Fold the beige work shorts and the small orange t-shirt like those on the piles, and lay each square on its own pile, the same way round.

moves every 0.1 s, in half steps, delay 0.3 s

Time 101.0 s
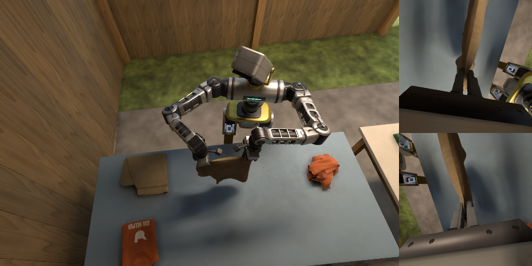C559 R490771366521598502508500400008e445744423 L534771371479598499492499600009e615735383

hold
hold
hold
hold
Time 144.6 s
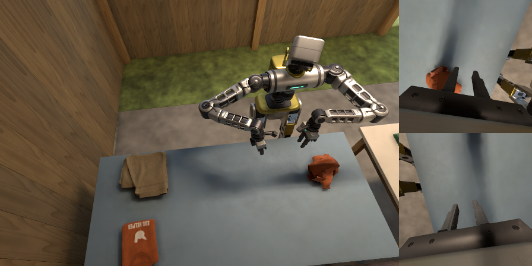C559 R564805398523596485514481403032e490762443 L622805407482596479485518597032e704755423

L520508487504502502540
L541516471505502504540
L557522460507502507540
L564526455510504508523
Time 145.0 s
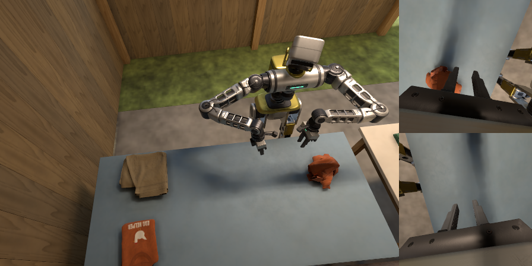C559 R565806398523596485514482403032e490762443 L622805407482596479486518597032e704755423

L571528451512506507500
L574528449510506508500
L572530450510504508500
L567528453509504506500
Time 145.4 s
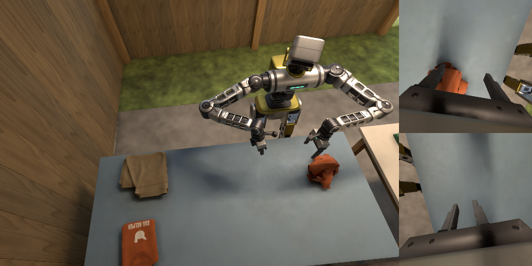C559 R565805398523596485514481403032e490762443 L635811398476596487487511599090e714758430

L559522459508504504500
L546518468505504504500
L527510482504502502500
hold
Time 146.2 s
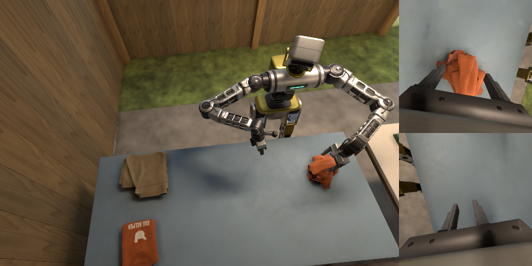C559 R565806398523596485514482403032e490762443 L655819383469595498492500600090e721762438

L486514512500500493500
L483520514501498490500
L479524516501498490500
L480528518500498488500
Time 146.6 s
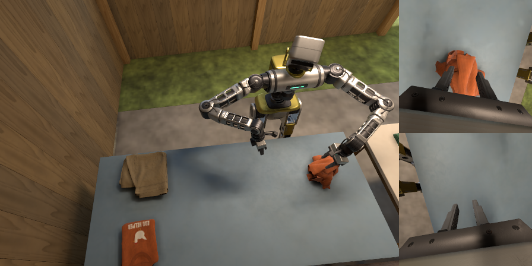C559 R565806398523596485514482403032e490762443 L655819384470595498492500600052e720762437

L480530518501498487500
L481532515501498487500
L484534513500498486500
L489534509500498486500
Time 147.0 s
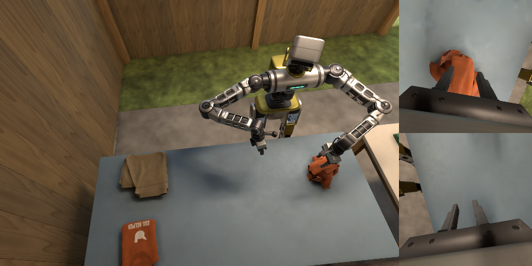C559 R565806398523596485514482403032e490762443 L650825388479598497490500600052e718764435

L493534504501498487500
L498536501
L500536500
L498536501
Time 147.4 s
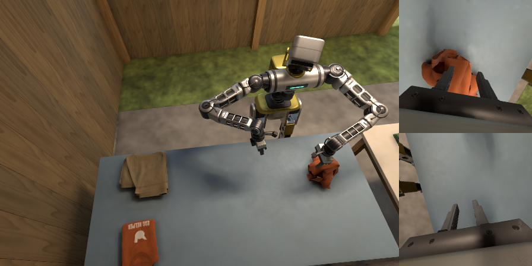C559 R565806398523596485514482403032e490762443 L647833390490599498489501599052e713766431

L497534499500500500500
L499532498e493506497
L500528500
L500524500
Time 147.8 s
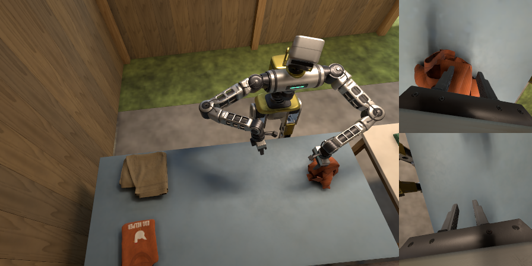C559 R565805398523596485514482403032e490762443 L647840390491600498488501599052e710770430

L498522501
L500512500
hold
hold
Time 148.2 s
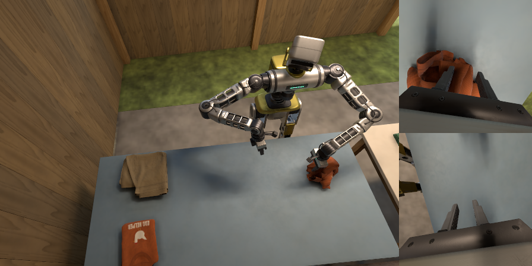C559 R565806398523596485514481403032e490762443 L646847390491600498488501599052e709772430

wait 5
L500500500500500500460
L500500500500500500460
L500500500500500500460
L500500500500500500490
L500500500500500500494
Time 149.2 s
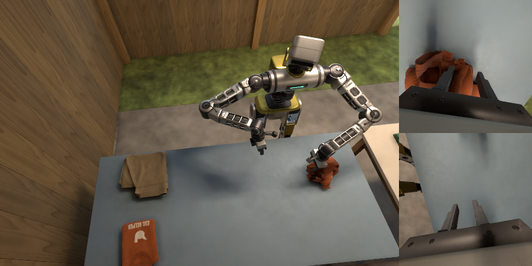C559 R565806398523596485514482403032e490762443 L646848390491600498488501599052e708772430

L500500500500500500494
hold
hold
hold
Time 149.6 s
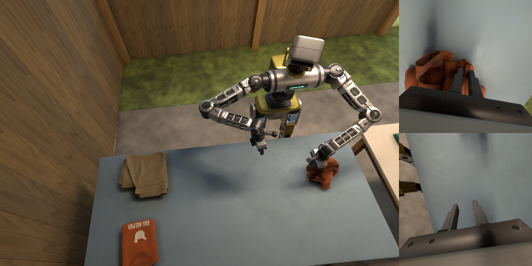C559 R565806398523596485514482403032e490762443 L646848390491600498488501599013e708772430

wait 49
L504484499
L509466499501498502500
L511456498501498504500
L511452498
L512448500499498503500
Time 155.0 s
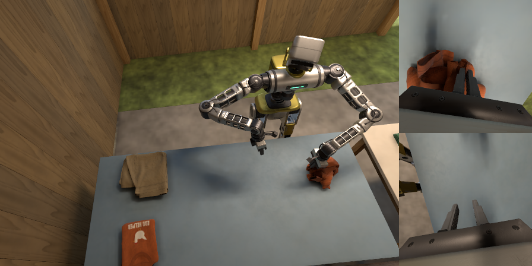C559 R565806398523596485514482403032e490762443 L647845390491600498488501599006e709772430

L512444500501496504500
L510440501501498504500
L511436498499498503500
L508434497501498504500
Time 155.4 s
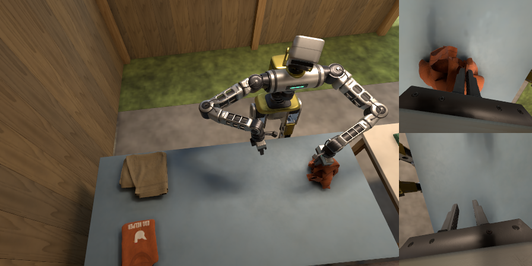C559 R565806398523596485514482403032e490762443 L650834390488599498486500599006e713767432

L505430497499496506500
L503426498498496508500
L501424497499494510500
L497422495496492512500
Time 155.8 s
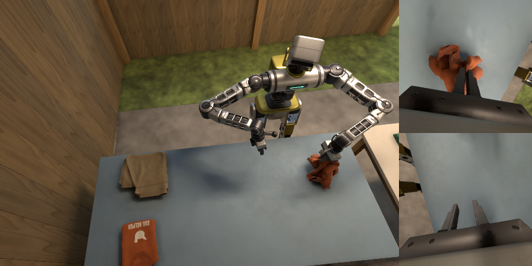C559 R565806398523596485514482403032e490762443 L652820390485599498484500599006e717761434

L495420492494490516500
L492418491495488518500
L490416492495488518500
L488414493493488519500e511472510
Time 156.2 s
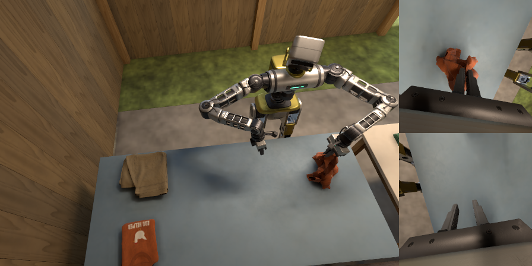C559 R565806398523596485514482403032e490762443 L651803389477597494479501598006e720755436

L488414493493488519500e510472512
L487414492494488520500e504474507
L486414490496490519500
L487414492495490518500
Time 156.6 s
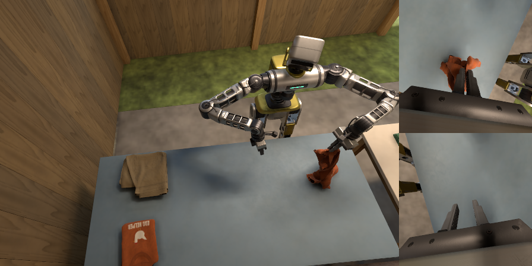C559 R565805398523596485514482403032e490762443 L649786387466593488471502596006e723750439

L487416494493488519500
L486416493492488517500
L484418494492488517500
L481422493490488518500
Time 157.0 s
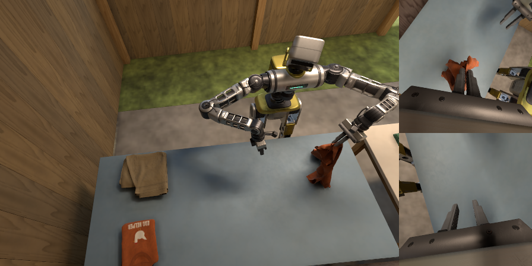C559 R565806398523596485514482403032e490762443 L647767385454587481463500593006e724745440

L481422493489486517500
L480424494489488517500
L477428494489488517500
L477432494491488515500
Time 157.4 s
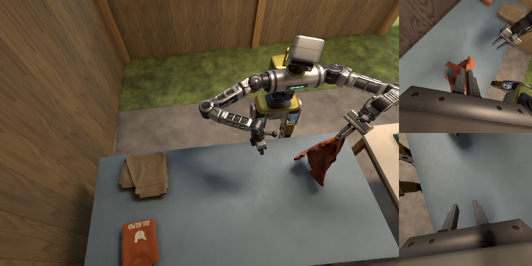C559 R565806398523596485514482403032e490762443 L643747384444577470453501588006e723740440

L477434494490488514500
L477438494490490514500e489470498
L478442493492490513500
L480446494492490513500
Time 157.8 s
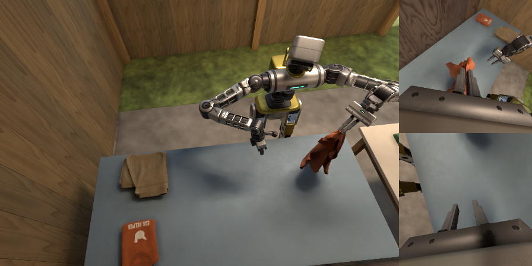C559 R565806398523596485514482403032e490762443 L638731383438567459445501584006e721735439

L481450496493492512500
L482454498492494510500
L483462497494494509500
L491478497496496505500
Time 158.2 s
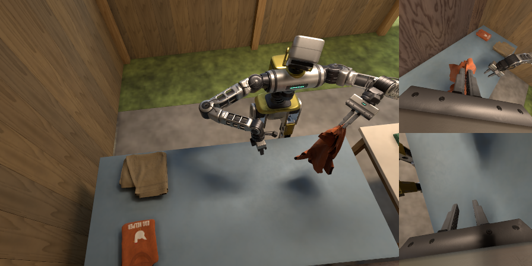C559 R565806398523596485514482403032e490762443 L633718381436558450439500579006e719730438

L497494499498498501500
hold
hold
hold
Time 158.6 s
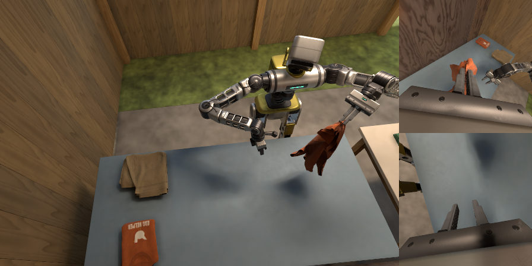C559 R565806398523596485514482403032e490762443 L630711381435553446436500577006e716726437

hold
hold
hold
hold
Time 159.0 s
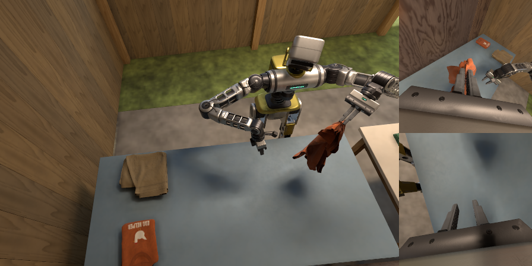C559 R565806398523596485514482403032e490762443 L630712381435553446436500577006e716726437

hold
hold
hold
hold
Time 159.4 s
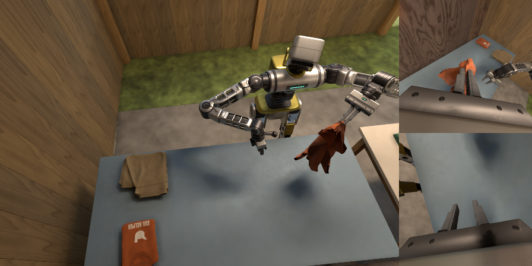C559 R565806398523596485514482403032e490762443 L630712381435553446436500577006e717726437

hold
hold
hold
hold
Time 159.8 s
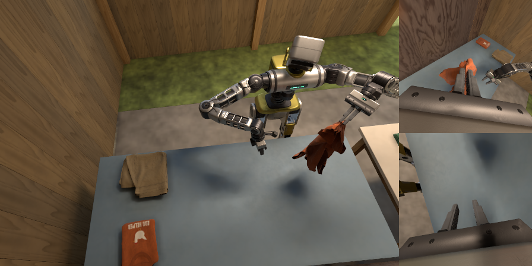C559 R565806398523596485514482403032e490762443 L630712381435553446436500577006e717726437

hold
hold
hold
hold
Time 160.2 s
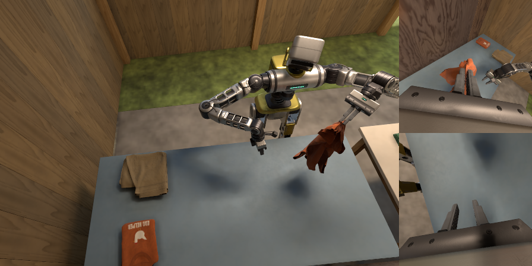C559 R565806398523596485514482403032e490762443 L630712381435553446436500577006e717726437

hold
hold
hold
hold
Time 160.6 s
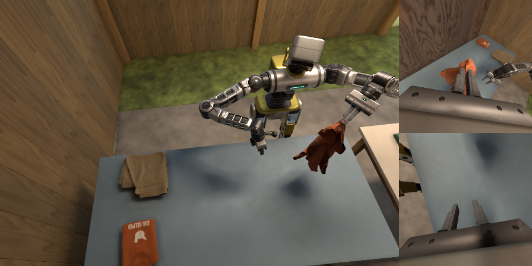C559 R565806398523596485514482403032e490762443 L630712381435553446436500577006e717726437

hold
hold
hold
hold
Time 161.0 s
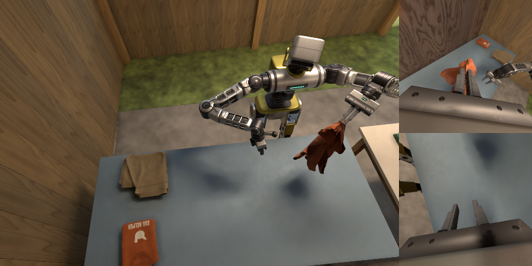C559 R565806398523596485514482403032e490762443 L630712381435553446436500577006e717726437

hold
hold
hold
hold
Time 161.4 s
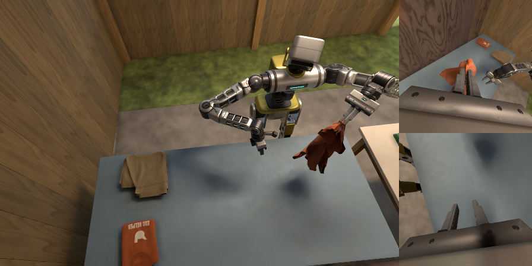C559 R565806398523596485514482403032e490762443 L630712381435553446436500577006e717726437

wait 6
L498500501502506496500
L498502504503512491500
L498504504504514488500
L498504504504514488500
L496504505503516486500
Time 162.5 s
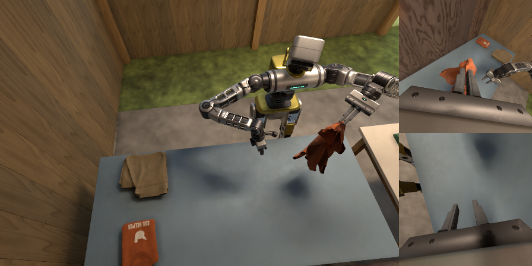C559 R565806398523596485514482403032e490762443 L630712381435553446436500577006e716726437

L496506505505516485500
L496506505506518484500
L497506507505520482500
L496506508505520482500
